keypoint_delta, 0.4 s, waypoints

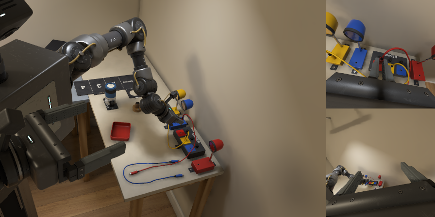R -69 344 352, 76 7 65, 65 -1 -76, 110. L 188 899 1014, 70 64 30, 39 0 -92, 10. Base. Camera 1022, 8 63 77, 99 -12 0

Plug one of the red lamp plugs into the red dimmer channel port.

R500500500 L508545504497501509505501490 B500500500
